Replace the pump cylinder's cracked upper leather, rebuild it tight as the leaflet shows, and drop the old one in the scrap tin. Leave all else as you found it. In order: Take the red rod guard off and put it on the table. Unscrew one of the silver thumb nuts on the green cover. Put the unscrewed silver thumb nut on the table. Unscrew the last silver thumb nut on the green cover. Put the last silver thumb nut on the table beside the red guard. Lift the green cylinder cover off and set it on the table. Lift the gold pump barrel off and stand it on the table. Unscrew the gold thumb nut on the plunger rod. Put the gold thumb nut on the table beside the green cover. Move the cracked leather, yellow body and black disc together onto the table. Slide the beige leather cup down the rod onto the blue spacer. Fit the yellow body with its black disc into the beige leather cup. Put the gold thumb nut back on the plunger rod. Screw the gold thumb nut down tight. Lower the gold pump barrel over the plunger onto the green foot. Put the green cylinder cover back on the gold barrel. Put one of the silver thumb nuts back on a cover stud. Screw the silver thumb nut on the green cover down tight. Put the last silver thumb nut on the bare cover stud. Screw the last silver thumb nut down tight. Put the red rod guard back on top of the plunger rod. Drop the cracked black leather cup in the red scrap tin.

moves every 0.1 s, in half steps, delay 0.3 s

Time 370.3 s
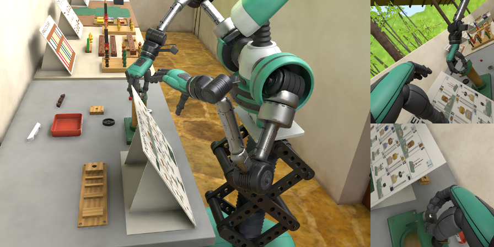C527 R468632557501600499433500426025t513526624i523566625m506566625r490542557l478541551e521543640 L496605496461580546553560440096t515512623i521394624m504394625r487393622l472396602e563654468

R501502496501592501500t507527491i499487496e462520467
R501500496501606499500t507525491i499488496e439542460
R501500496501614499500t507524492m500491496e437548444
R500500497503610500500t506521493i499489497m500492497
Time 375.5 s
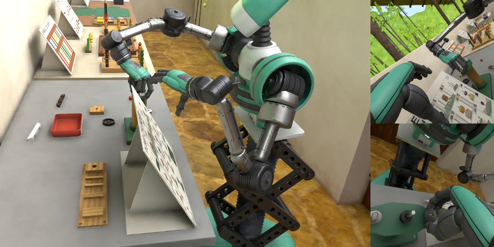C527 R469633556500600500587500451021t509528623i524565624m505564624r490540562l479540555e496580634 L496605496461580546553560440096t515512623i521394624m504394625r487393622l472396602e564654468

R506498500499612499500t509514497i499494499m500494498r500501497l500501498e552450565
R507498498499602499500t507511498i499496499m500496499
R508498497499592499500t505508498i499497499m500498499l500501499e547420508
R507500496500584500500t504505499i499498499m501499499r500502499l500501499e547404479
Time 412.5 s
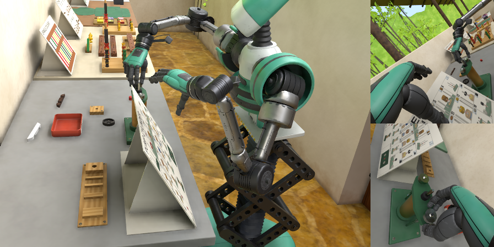C527 R464632582500600499464499407036t515521625i524572626m506572625r490540566l479539559e520583674 L496605496460580546553560440096t515512623i521394624m504394625r487393622l472396602e563654468

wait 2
R501500501
hold
R500500500500502500500t500506500i500494500m500496501
R500500500500504500500
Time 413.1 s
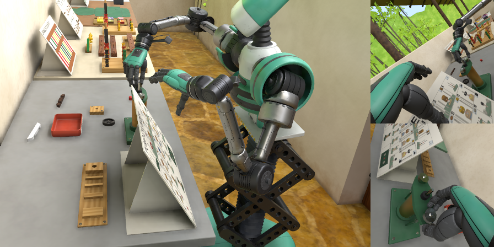C527 R464632582500600499464499407036t515521625i524572626m506572625r490540566l479539559e520583674 L496605496460580546553560440096t515512623i521394624m504394625r487393622l472396602e563654468

R501500499500506500500t500506500i500495500m500495500
R500500500501508499500t501505499i499497499m500498499
R501500501501526499500t502515496i499492498m500494497r500501498l500500498
R501500501501560499500t503524491i498488496m499489495r500500497
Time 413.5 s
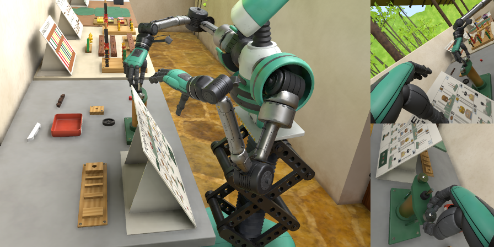C527 R464632582500600499461499408028t514526625i524568626m506569626r490540566l479539559e521583674 L496605496460580546553560440096t515512623i521394624m504394625r487393622l472396602e563654468

R500500500500584500500t503522492l501500497
R500500500501592501500t503523492i498485496m499487496r500500497
R499500501501596499500t503528490i498483495m500485495r500500497l501501498e474484473
R497500500501602499500t504529489i497482495l500500498
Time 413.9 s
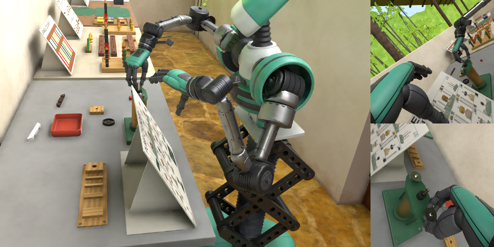C527 R464632582501600500429500429024t515529624i524567625m506568625r490540563l479539557e522581675 L496605496460580546553560440096t515512623i521394624m504394625r487393622l472396602e563654468

R497500500501608499500t503527490i497485495m500488495r500500497l500500498
R499500501501612499500t503523493i497488497m500491497l500500498
R497500503501612499500t502518495i498491497m500494498r499501497l500501498e447452407
R497502503501612499500t502513497i498493498m500496499l500501498e454454400
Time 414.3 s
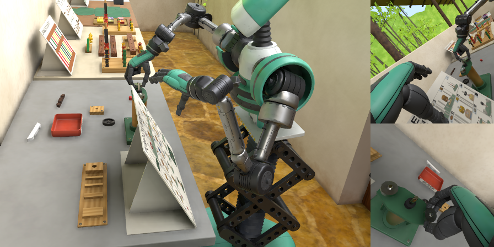C527 R464632582501600499400501497023t514528624i525566625m506566625r491540560l479539554e514576666 L496605496460580546553560440096t515512623i521394624m504394625r487393622l472396602e563654468

R499502504503612497500t502510498i499495499m500498500
R500502503503610497500t502509498i499497499m500499500r500501499l500501499e473466403
R500502503503610497500t501508498i499498499m500501500r500502499e488454404
R502502504503612497500r500502500e493466414
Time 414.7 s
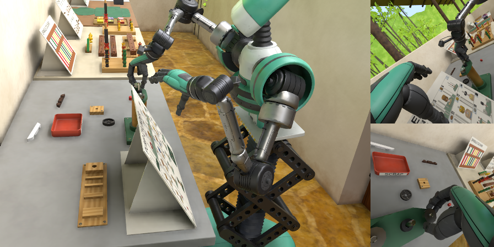C527 R464632582500600499431501572025t514526625i524565625m506566625r490541557l479541552e504568646 L496605496460580546553560440096t515512623i521394624m504394625r487393622l472396602e563654468

R502502504500610497500t502513497i499497499m500499499e493482428
R500502503500596497500t503519495i499494499m500494498l500500501e500486448
R502502504500580497500t505527491i498489497m499490496e505480450
R503504503498570496500t506532489i498487497m499489496e526454431
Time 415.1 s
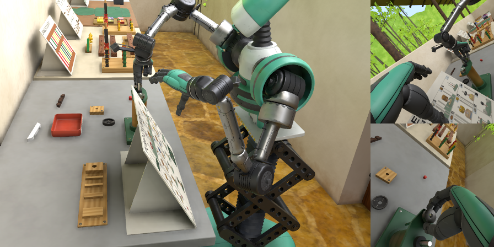C527 R464632582499600500505500600026t513525624i524565625m506566625r490543557l478541551e502561628 L496605496460580546553560440096t515512623i521394624m504394625r487393622l472396602e563654468

R502502504497554497500t506530490i498489497m499491497r500500499l500500499e532452431
R500500503t505528491m500493497
R502502504499508499500t505524493i499492498m500495498
R502502504t504518495i499494498m501497499
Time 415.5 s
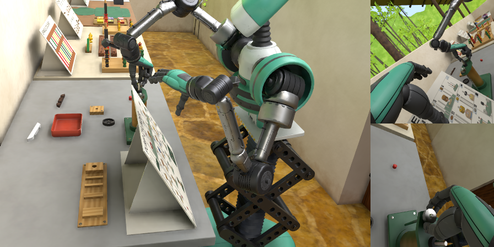C527 R463632582500600500554500584023t513526624i524564625m505564624r490543557l478541552e506554614 L496605496460580546553560440096t515512623i521394624m504394625r487393622l472396602e563655468

Rt504514497i499496499m500499500r500501499
R502502504499498499500t502507499i500498500
R502502504497494500500t500501500i500499500m500499500r500499500
R502502504497470500500t500500499i500501500m500500499r500499501e495504523
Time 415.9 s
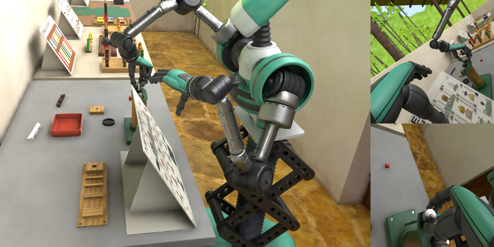C527 R463632582500600500557500582024t513525624i524565625m506564625r490543556l478541551e506553613 L496605496460580546553560440096t515512623i521394624m504394625r487393622l472396602e563655468

R500502503497428500500t500500499i500502500m500502500e497502541
R500502500497400500500t500500499i500503500m500503500
R500500497497390500500t499500500i500503500m500503500
R503500497497386500500t500498500i500506500m500505500r500499502l501499503e516490567
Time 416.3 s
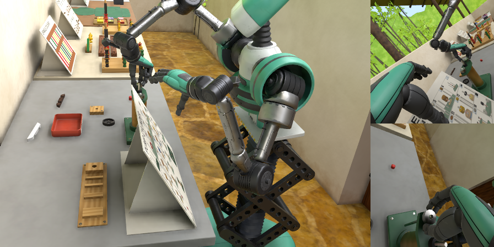C527 R463632583500600500533500594029t514521624i524565625m506565624r490542557l478541551e506553618 L496605496461580546553560440096t515512623i521394624m504394625r487393622l472396602e563654468

R503500497499386501500t500499500m500505501r500499504e509512593
R500500497496388502500t501500500l501498504e505534609
R499500499497388500500t501501500r500497504l500499504
R499498499499388501500r500498504l500499504e524548615
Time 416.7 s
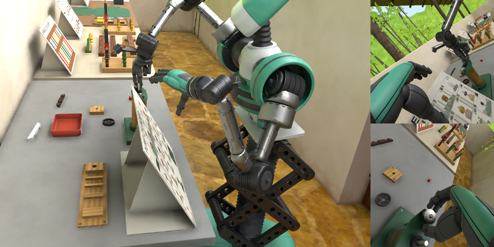C527 R464632583500600500453500588036t514520624i524571625m506570625r490541559l478540553e509552632 L496605496460580546553561440096t515512623i521394624m504394625r487393622l472396602e563654468

R503498497499388501500l500500504
R503500500497388500500t500501500r500500502l501500502
R501498499497386500500
R501498499496392502500r500501501e545558578
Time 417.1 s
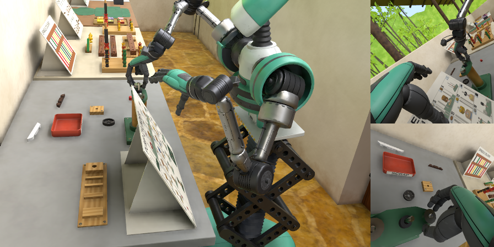C527 R463632582501600501403500525036t515520624i524572625m506572625r490539564l478539558e513562656 L496605496460580546553560440096t515512623i521394624m504394625r487393622l472396602e563655468

R500498500496402502500r500501501
R500498500496408502500
R500498500497408500500r500500501e505552524
R499498501497410500500
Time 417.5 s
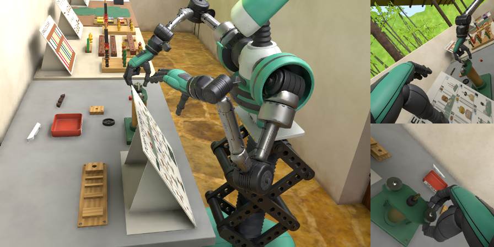C527 R464632582501600501414501449036t515521624i524572625m506572625r490540565l479539559e522574672 L496604496460580546553560440096t515512623i521394624m504394625r487393622l472396602e563654468

R499498501494430500500e486540500
R499498499494466500500
R499498499497490500500
hold
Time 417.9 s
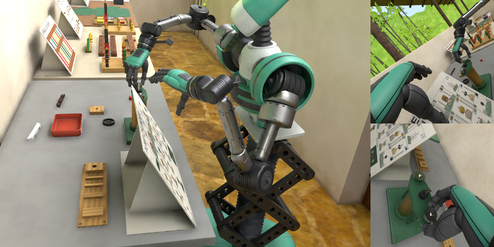C527 R464632582500600501460501408036t515521624i524572625m506572625r490540566l479539559e521583674 L496605496460580546553560440096t515512623i521394624m504394625r487393622l472396602e563654468

hold
R500500500500504500500t500505500i500495500m501495500
R501502501500508500500
R501500501500508500500t500505500i500495500m500495500
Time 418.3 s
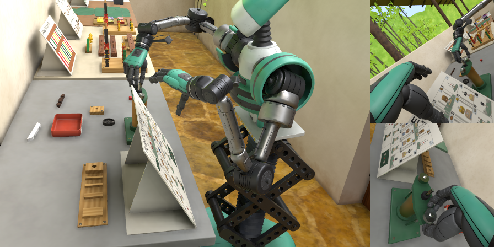C527 R464632582500600500464500407036t515521624i524572625m506572625r490540566l479539559e520584674 L496605496460580546553560440096t515512623i521394624m504394625r487393622l472396602e563654468

R500500500500512500500t501500500i500499500m500499500
R500500500501542499500t501512497i499493498m499493497r500501499
R500500503501574499500t503529490i498486496m499485494r500500497l500500498
R501500501500590500500t505539482i497479492m499480490e501476493
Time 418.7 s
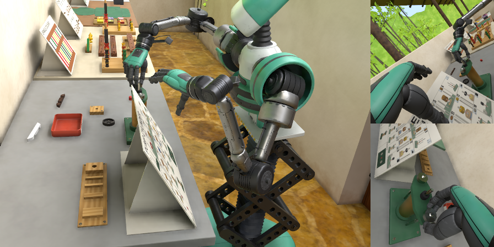C527 R464632582500600500458500409028t515525624i524568626m506569626r490540566l479539559e521584674 L496605496460580546553560440096t515512623i521394624m504394625r487393622l472396602e563654468

R499500501500596500500t504536484i497480493m500481492r500500497l501500497
R497500500500600500500t504533485r500500497e468478467
R497500500501604499500t503531487i497481494m499483493l501501498
R497500500501608499500t503527490i498485496m499486495r500500497l500500498
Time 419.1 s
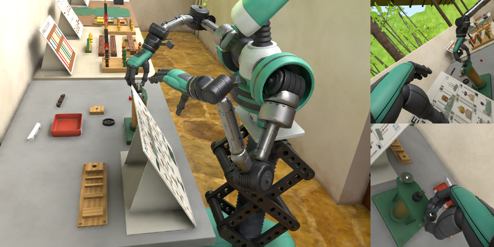C527 R464632582501600500413500451022t515529624i524567625m506567625r491540563l479539557e521579673 L496605496460580546553560440096t515512623i521394624m504394625r487393622l472396602e563654468

R497500503501612499500t502521493i498488497m499489497l500500498e443456411
R497500503501612499500t501516495i498492498m500493498r499500497l500500498e450452401
R497502503503612497500t500512497i498494499m500496499l500501498
R499502504503612497500t500509498i499496499m500498499r500501498l500501498e464474404
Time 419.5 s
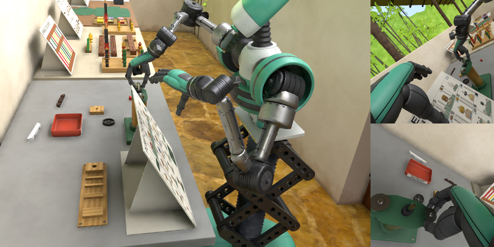C527 R464632582500600499404501528023t515528624i525566625m506565625r491540560l479540554e510573659 L496605496460580546553560440096t515512623i521394624m504394625r487393622l472396602e563654468

R502502504503610497500t500507498i499498499m500499499e479466406
R502502504503610497500r500502499l500501499e490462411
R502502504501612496500t501512497i499498499l500501500e497466418
R502502504500606497500t503520495i499494499m500495499r499502500e498480435
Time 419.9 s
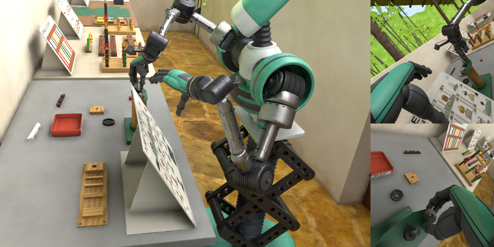C527 R463632582500600499456500590025t515525624i524565625m506565625r490540557l479541552e502565638 L496605496460580546553560440096t515512623i521394624m504394625r487393622l472396602e563655468

R502502504500588497500t504532490i499489497m500490497e500488453
R503504503500574497500t506538485i498484495m500486495e517466441
R503502503500564497500t506536486i498486495m500488495e533448424
R503500503499540499500t505530489i498489496m500491496r500500499l500500499e525464447
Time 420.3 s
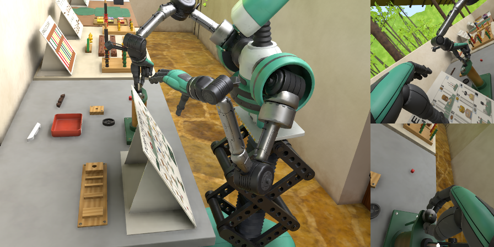C527 R463632582500600500529500596024t514525624i524564625m506564625r490542557l478542552e502560624 L496605496460580546553560440096t515512623i521394624m504394625r487393622l472396602e564654468

Rt505525492i498492497m499494497
R502502504t504519495i499495499m499496499r500501499
Rt503514496i499497499m500498499
Rt503510498i499499500m501500500
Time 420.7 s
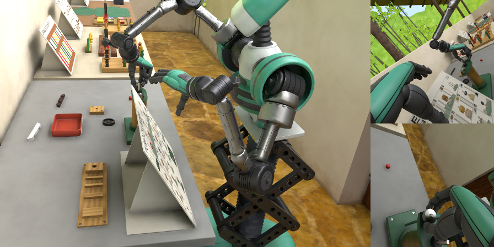C527 R463632582500600501556499583023t514526624i524564625m506564625r490542556l478542551e506553613 L496605496460580546553560440096t515512623i521394624m504394625r487393622l472396602e564654468

Rt503508499m501501501
Rt503512498m500499500r500499501l501500501
Rt504519495i499495499m500496499
Rt504523493i499493498m499494497
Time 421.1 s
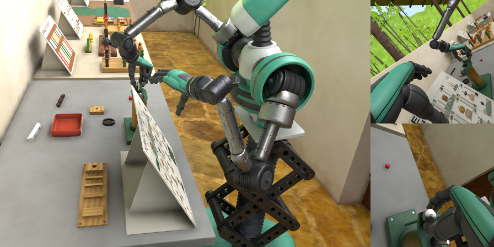C527 R464632583500600501556499583026t514524624i523565625m507565625r490543556l478542551e506553613 L496605496460580546553560440096t515512623i521394624m504394625r487393622l472396602e564654468

Rt504521494i500494498m500495498r500501499
Rt504519495m500496498l500500499
Rt504520494
Rt503522494i499494498m500495498
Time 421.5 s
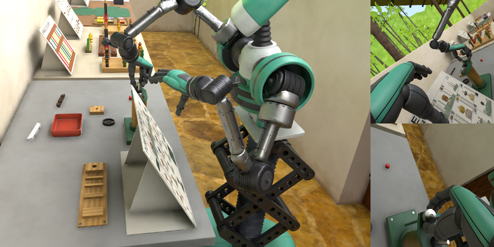C527 R463632583500600501556499583024t514525624i523564625m506564625r490543557l479542552e506553613 L496605496461580546553560440096t515512623i521394624m504394625r487393622l472396602e564654468

Rt503524493i498493498
Rm499494498
Rt504523493
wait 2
R502502504497498500500t503517496i500495499m500496499
R502502504497488500500t501505499i500498500m500499500e499502513
